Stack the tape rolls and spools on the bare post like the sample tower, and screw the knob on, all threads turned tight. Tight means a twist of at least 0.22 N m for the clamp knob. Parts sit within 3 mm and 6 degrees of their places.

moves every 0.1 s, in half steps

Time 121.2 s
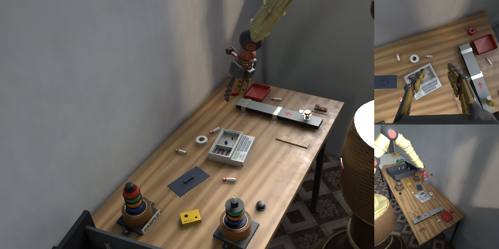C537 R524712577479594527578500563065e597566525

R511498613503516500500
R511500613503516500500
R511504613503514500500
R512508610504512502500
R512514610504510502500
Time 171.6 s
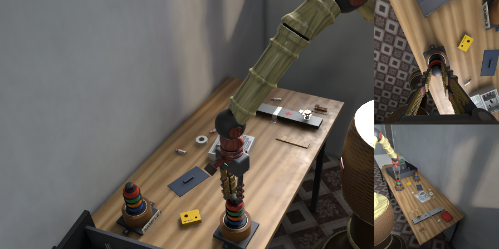C537 R511722449500600500442500582028e583578470

R503498500500542500500
hold
hold
R503498500500500500510
hold
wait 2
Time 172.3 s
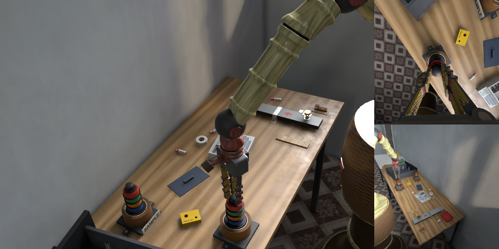C537 R511722449500600500451500587029e583578470

hold
hold
R502494503500492500500
R502494503500458500500
R501496502498420501500
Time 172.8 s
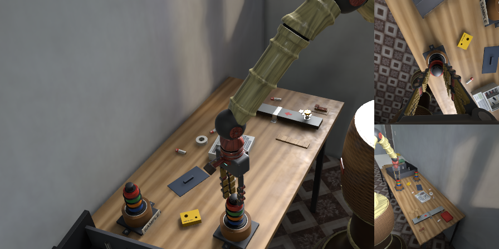C537 R511722449500600500434500575038e583578470

R503496500498404501500
R504496502500400500500
R501496502500400500500
R501496502500400500500
R501496502500400500500
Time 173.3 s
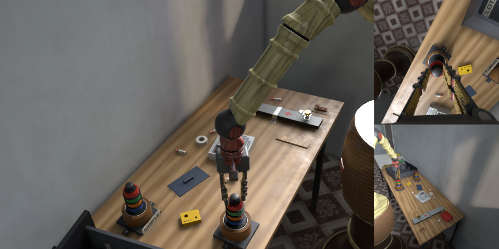C537 R511722449500600500400500491038e583579470

R504496502500400500500
R504496502500400500500
R501496502500400500500
R501496502499400498500
R502498503499400498500
